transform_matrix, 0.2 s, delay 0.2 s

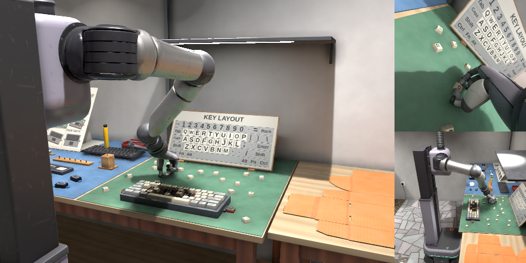R 503 -37 -2, 0 0 -100, 97 -25 -1, 6, tips 14 25 90, 15 51 91, 5 37 57, -8 34 51. Base. Camera -497 -587 421, 89 39 -22, 40 -92 -1
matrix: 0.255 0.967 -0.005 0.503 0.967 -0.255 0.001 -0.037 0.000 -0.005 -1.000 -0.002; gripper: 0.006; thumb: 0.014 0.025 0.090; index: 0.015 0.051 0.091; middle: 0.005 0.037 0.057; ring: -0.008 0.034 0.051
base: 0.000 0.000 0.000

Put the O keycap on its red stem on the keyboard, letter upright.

matrix: 0.255 0.967 -0.004 0.502 0.967 -0.255 0.001 -0.037 0.000 -0.005 -1.000 0.005; gripper: 0.000; thumb: 0.015 0.028 0.089; index: 0.016 0.048 0.090; middle: 0.005 0.037 0.056; ring: -0.008 0.035 0.050
